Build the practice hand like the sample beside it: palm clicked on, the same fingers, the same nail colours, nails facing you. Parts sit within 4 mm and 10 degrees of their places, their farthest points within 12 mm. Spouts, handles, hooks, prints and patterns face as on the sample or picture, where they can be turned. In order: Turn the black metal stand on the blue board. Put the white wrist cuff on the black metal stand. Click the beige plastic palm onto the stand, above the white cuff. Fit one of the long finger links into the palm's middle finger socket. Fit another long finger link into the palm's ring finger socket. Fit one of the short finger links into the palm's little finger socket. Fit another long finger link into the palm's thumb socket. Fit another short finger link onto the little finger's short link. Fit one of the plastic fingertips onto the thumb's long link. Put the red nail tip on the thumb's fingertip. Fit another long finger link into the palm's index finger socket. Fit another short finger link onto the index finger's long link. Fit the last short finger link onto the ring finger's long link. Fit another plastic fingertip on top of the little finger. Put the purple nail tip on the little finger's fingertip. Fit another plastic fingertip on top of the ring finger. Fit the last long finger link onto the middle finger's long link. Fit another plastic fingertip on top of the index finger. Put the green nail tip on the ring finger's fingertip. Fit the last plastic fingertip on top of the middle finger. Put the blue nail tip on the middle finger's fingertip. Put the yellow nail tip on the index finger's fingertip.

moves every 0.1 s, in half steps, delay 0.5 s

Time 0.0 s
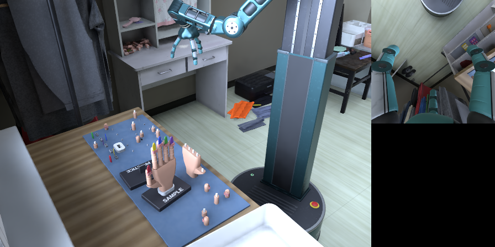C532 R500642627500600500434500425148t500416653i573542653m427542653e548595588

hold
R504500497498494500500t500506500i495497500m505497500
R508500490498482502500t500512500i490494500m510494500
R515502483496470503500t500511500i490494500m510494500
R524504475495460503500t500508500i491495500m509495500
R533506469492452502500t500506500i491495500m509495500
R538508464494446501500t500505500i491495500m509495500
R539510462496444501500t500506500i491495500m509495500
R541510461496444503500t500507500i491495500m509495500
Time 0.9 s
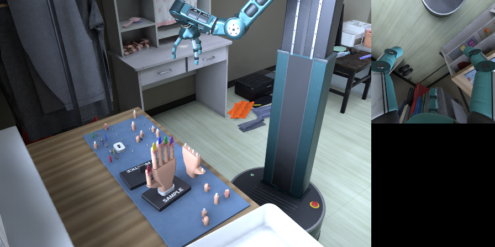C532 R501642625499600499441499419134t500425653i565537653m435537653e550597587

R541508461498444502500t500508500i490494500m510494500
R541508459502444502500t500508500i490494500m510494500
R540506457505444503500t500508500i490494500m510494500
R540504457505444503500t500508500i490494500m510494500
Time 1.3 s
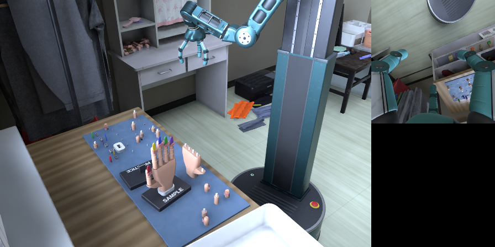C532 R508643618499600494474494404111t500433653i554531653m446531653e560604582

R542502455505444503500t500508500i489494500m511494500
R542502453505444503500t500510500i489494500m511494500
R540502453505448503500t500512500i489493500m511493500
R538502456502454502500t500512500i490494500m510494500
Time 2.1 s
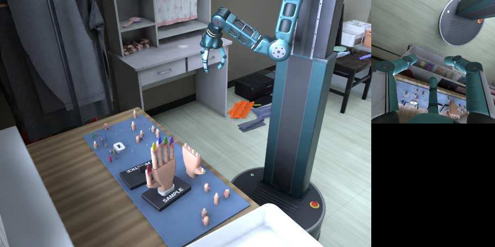C532 R526645600499600499555499417060t500455653i530517653m470517653e591615568

Rt500504500i500500501m500500501
R502500498500498500500t500503501i502501501m498501501
Rt500503501
Rt500501500i499499499m501499499
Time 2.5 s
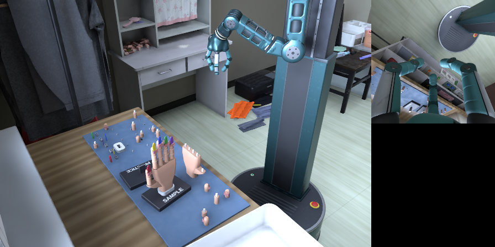C532 R533646592500600500577500436036t500471652i521512652m479512652e604615564

Rt500503500i501500500m499500500
Rt500502500
hold
hold
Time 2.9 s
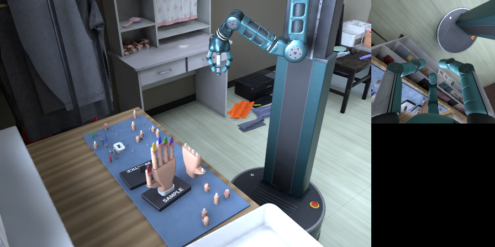C532 R533646591500600500578500438033t500473652i520512653m480512653e605615564

B500500499
B502500495
B506500486
B510500476
B514500466
B517499458
R498500500 B521499450
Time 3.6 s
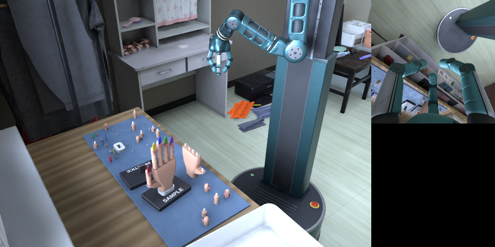C532 R533646591500600500578500438032t500476653i521512652m479512652e605615564

B524499443
B526499437
B528498431
R500502500500502500500 B530498426
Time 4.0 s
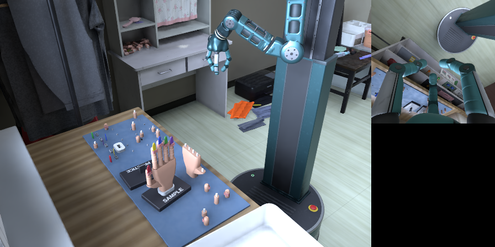C532 R531646594500600500573500432032t500476653i521512652m479512652e601615561

B532498423
B533497421
R498500502 B534497419
B534497419
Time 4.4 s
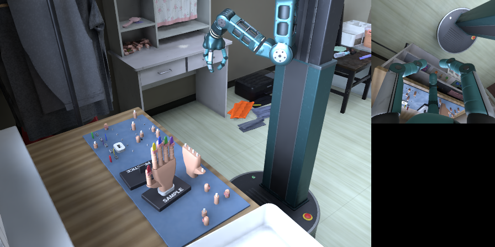C532 R527646601500600500560500420032t500476653i521512653m479512652e591615556

B534497421
B533497422
B531498426
B529498430
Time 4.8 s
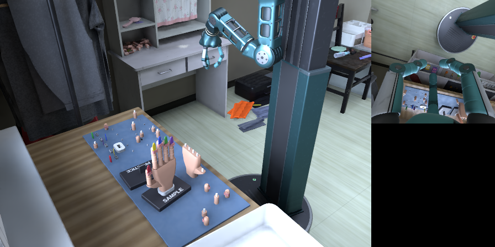C532 R524646611500600500538500408032t500476653i521512653m479512653e576615552

B527498434
B525498440
R500500500 B522498448
B519499455
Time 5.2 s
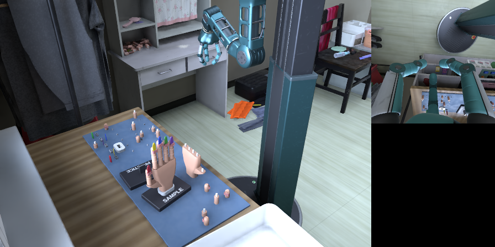C532 R523646622500600500515500401032t500476653i521512653m479512653e559615552

B516499463
B512499471
B508499479
R502498498 B504499489
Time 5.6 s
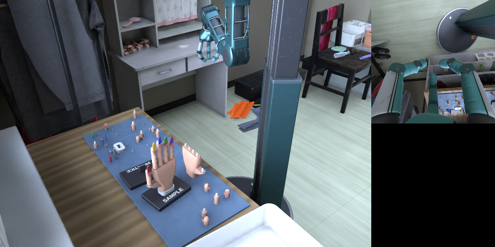C532 R524646630500600500496500400032t500476653i521512652m479512653e546615555

R502498498500498500500
hold
hold
hold
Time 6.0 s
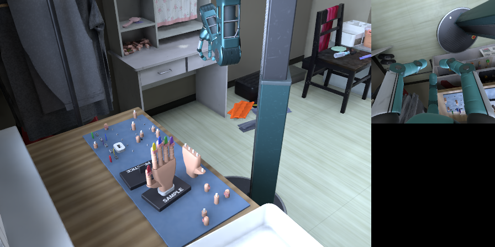C532 R525646635500600500485500401032t500476653i521512653m479512653e537615559

hold
R492486491
R482474479
R461476459
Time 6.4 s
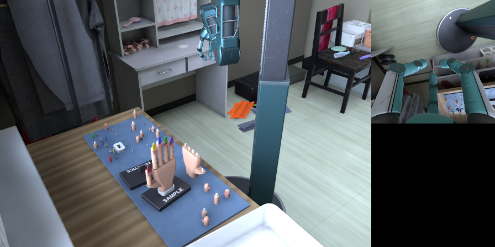C532 R525646635500600500485500401032t500476653i521512653m479512653e537615559

R443486438
R430490424
R425492419
R422492418500500502500
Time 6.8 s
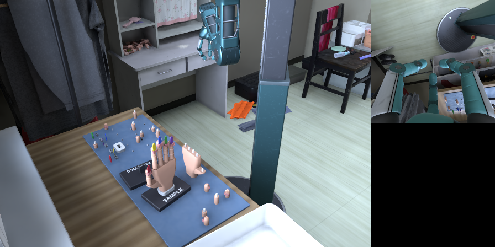C532 R524644634500600500485500401032t500476653i521512653m479512653e537615559

R422492416503500505500
R422492416507500513500
R424494415508498519500
R426496413506496521500
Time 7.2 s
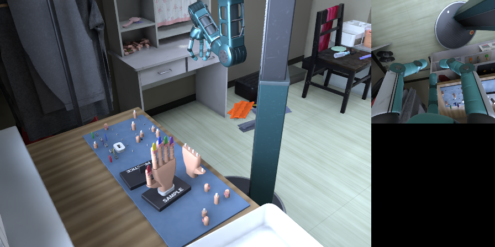C532 R511641620501600501485501401032t500476653i521512653m479512653e542614555

R427498410504490522500
R431498410499474516500
R435498407497460507500
R438500404498448498500
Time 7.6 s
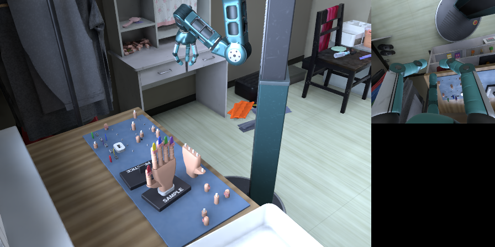C532 R494639602495600506485505401032t500476653i521512653m479512653e548614560

R442502401498440490500
R445504399499436484500
R451506398500438482500
R457508394502438481500
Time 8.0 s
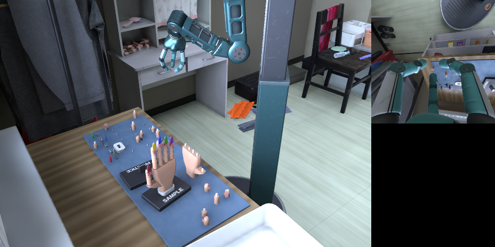C532 R479638583481598507498507400032t500476653i521512653m479512653e548614566

R462508393503436483500
R470508392502436487500
R474510391501436494500
R480514388500436498500
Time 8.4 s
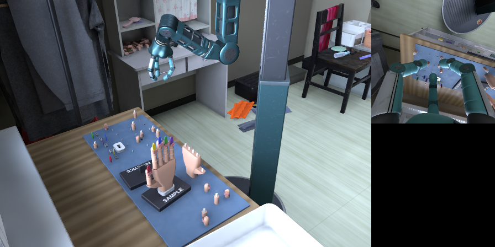C532 R467639562488599500540505409032t500476653i521512653m479512653e537615566

R486514387498436500500
R490516388498436500500
R492516387498436500500
R492518387498436498500
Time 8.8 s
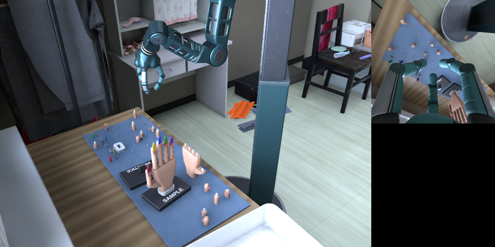C532 R460641538500600501578501437032t500476653i521512653m479512653e524614559

R492518387496436499500
R492518387496436501500
R492518389498438500500
R494518399498448500500
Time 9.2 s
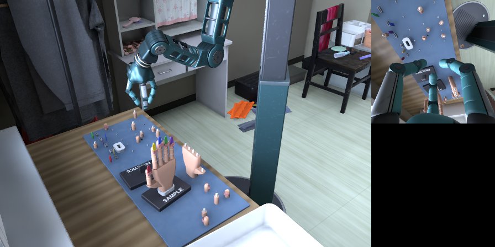C532 R457644511500600502599500486032t500476653i521512653m479512653e519612550

R493518416496460501500
R495520436496472501500
R495522456498484500500
R497518476498492500500
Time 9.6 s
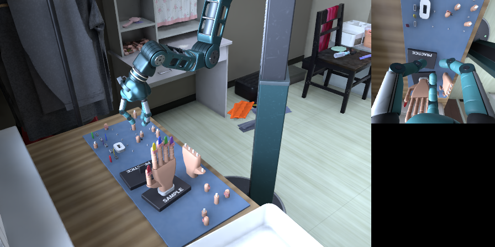C532 R456648490500600501596499527032t500476653i521512653m479512653e515609543

R498512488498496500500
hold
R500502500
hold
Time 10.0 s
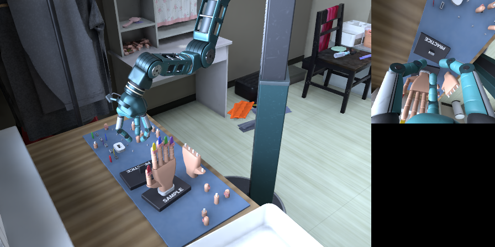C532 R455652473500600501586499552032t500476653i521512653m479512653e510605534

hold
hold
R500510500e500510500
R500526500e500526500
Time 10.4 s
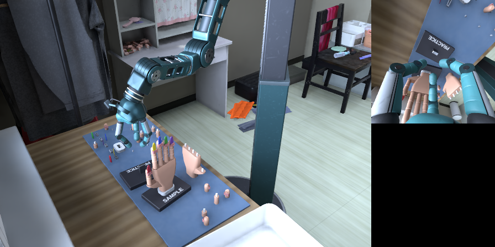C532 R454654470500600500584500554032t500476653i521512653m479512653e509604532

R500540502e500540500
R498550500e500544502
R498552500e500544502
R500548500e500542500
R500542500e500542500
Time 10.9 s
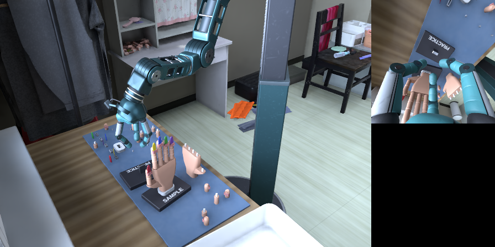C532 R454655470500600500584500554032t500476653i521512653m479512653e509604532

R500536500e500542500
R500524500e500540500
R500510500
hold
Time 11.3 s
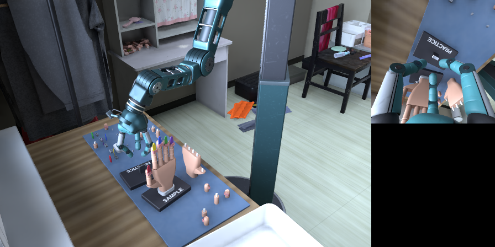C532 R454666470500600500584500554032t500476653i521512653m479512653e509613532

R500500500
hold
hold
R501518504
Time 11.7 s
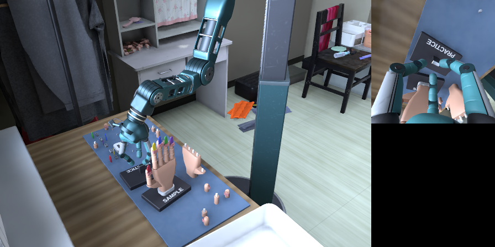C532 R454674470500600500584500554032t500476653i521512653m479512653e509622532

R503536505
R503544504
R500540502500498500500
R500528500
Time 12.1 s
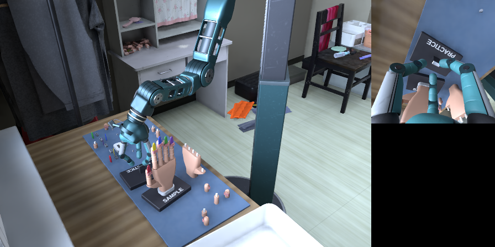C532 R454674470500600500584500554032t500476653i521512653m479512653e509623532

R500518500
hold
R500502500
hold
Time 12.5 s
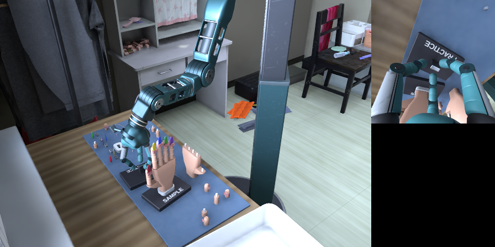C532 R455681471500600500584500554032t500476653i521512653m479512653e510624533

hold
hold
Rt500506500i495497500m505497500
Rt500511500i490494500m510494500
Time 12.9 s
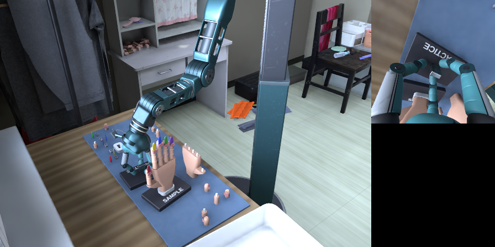C532 R455684471500600500584500555032t500476653i521512653m479512653e510624533

Rt500512500i489494500m511494500
Rt500506497i492495496m508495496
Rt500512493i484491489m517490489
Rt500512493i483490488m518490488
Ri484491490
Rt500514492i479488486m522488485
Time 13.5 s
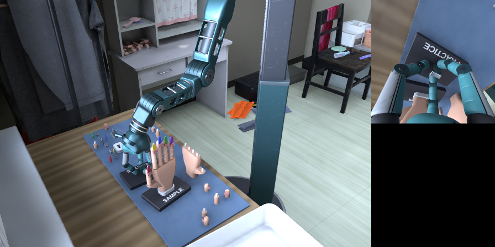C532 R455684471500600500584500555014t500486653i513508653m487508653e510624533

Rt500515492i478487485m523487484
hold
Rt500515491i477487484m524486483
Ri476487483
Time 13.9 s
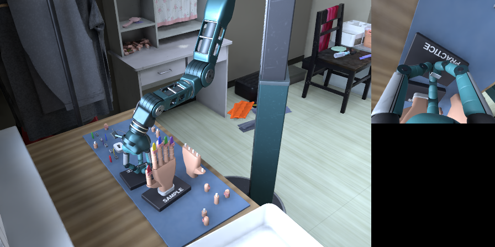C532 R455685471500600500584500555007t500490650i511506651m489506651e510624533

Rt500516491m525486482
R500494500i476486483
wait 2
R500490502
R500486502t500515491i476487483m524487483
R500484500
R500482500498502500500i477487483m524487483
R500480500498510500500t500514492i477488484m523487484
R499482504498518500500
R497482505500528500500
R495476507500538500500i478488484m523488484
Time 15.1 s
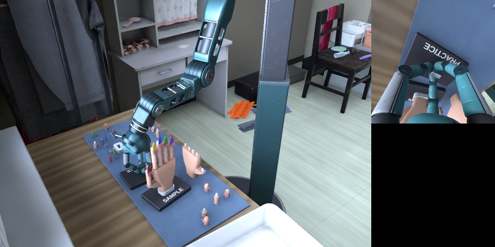C532 R455684471500600501584499555007t500490651i511506651m489507652e510624533

R495478507500544502500t500513492i478488484m522488484
R496484509500546500500i478488485m522488485
R496490511500546500500t500512493i478489485m522488485
R494488511500548500500i478489485m522488485
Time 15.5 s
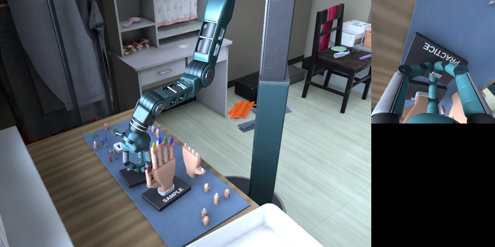C532 R454683472500600500587500549007t500490651i511506652m489506652e510624533

R496490511502548500500
R496490509502548500500
R496490509500548500500i478489485m522489485
R496490511500548500500i478489485m522489485
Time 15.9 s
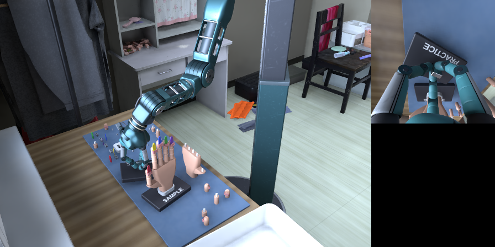C532 R453681473500600500598500520007t500490650i511506652m489506652e510622530

R496490511500546500500i478489485m522489485
R496488511500546500500i478489485m522489485
R496488511500548500500i478489485m522489485
R496490509500548500500i478489485m522489485
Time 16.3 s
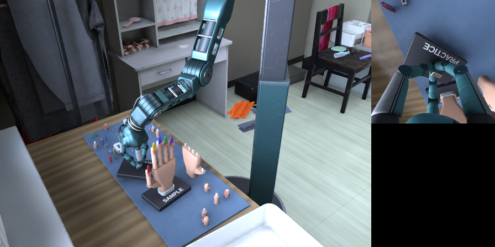C532 R452681475500600500599500484007t500490650i511506652m489506652e508620526

R496490509500542500500i478489485m522489485
R496490509500536500500i478490485m522489485
R498490509500530500500t500511494i478490485m522489485
R499490504500522500500i478490485m522489485
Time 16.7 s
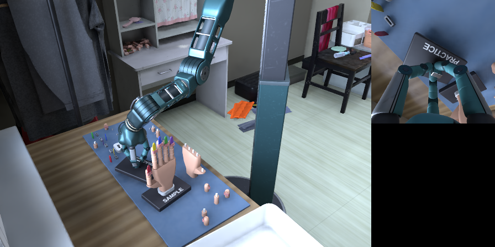C532 R451681477500600500587500451007t500490650i511506652m489507652e504616522

R501496504500514498500i478490485m522489485
R500502502500508498500i478490485m522490485
R500504502i478490485m522490485
R500502500i478490485m522490485
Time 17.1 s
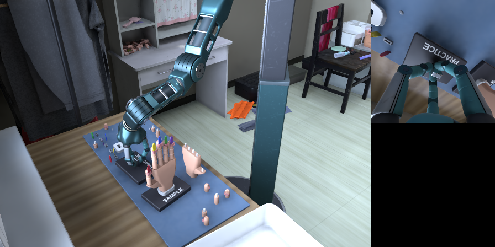C532 R449681479500600500567500426007t500490650i511506652m489507652e500611518

R502500500i478490485m522490485
Ri478490486m522490486
R502494500i479491486m522490486
Ri479491486m522490486
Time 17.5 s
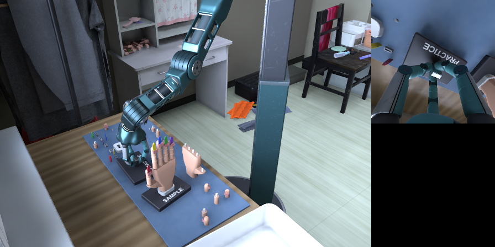C532 R449682480500600500557500418007t500490651i511506652m489506652e498608516

Ri479491486m522491486
Rt500511494i479491486m522491486
Ri479491486m522491486
Ri479491486m522491486
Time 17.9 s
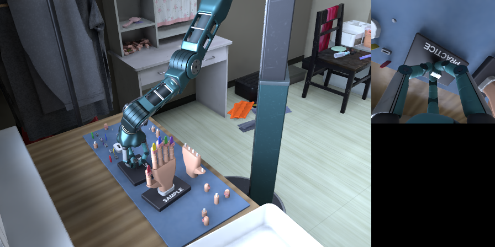C532 R449684480500600500557500418007t500490651i511506652m489506652e497607516

Ri479491486m522491486
Ri479491486m522491486
R502500502t500508495i484493490m517493490
R502498502t500503498i494498497m506498497
R502492502t500499500i501500500m499500500
R500492502500500500500t500499500i501501500
R500496500t500498500i501501500m499500500
Rt500497500i501501499m499501499
R502498500t500494500i504503499m495503499
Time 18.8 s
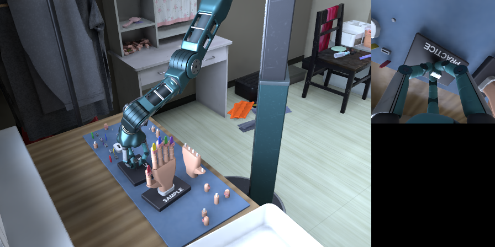C532 R449684480500600500557500418007t500490651i511506652m489506652e497607515

R502484502t500488501i510506500m490506500
R500468502500496500500t500483501i514508501m486508501
R494456509500484500500t500481501i516509501m485509501
R486456523500472500500t500486500i512507500m488507500
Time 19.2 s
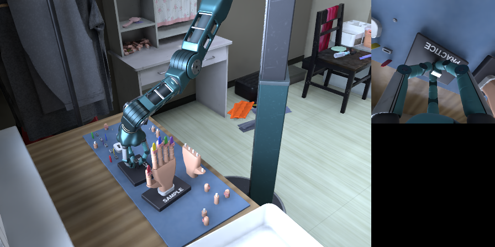C532 R449683480500600500557500418012t500488651i513508652m487508652e497607516

R474470544500460500500t500492500i507504500
R461486563500452500500
R456496574500448500500
R454502576500444500500
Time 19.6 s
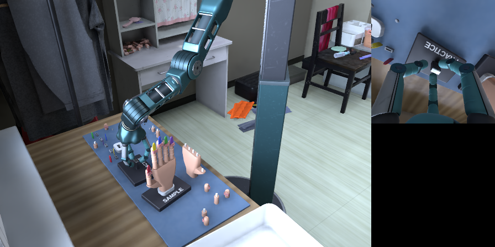C532 R449680480500600500558500418034t500475652i522513652m478513652e499609517

R454510574500444502500
R455514572500446502500
R462516565500452500500
R468518553500460500500
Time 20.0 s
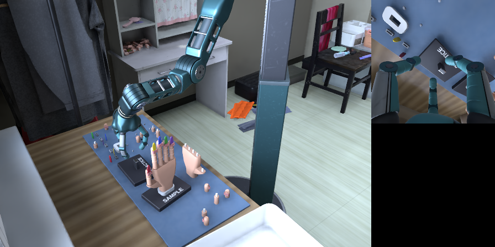C532 R443673490500600500581500441061t500461652i533519652m466520652e502619531

R475520538500470502500
R485524525500478502500
R494520511500488500500
R499514504500496500500
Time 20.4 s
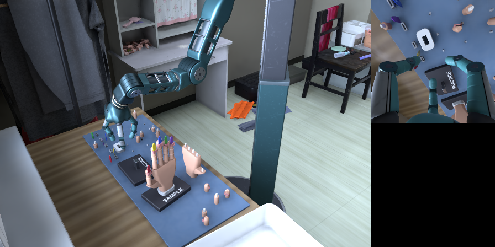C532 R434675504500600500597500474062t500461652i534519652m466520652e503624540

hold
hold
R500500500
hold
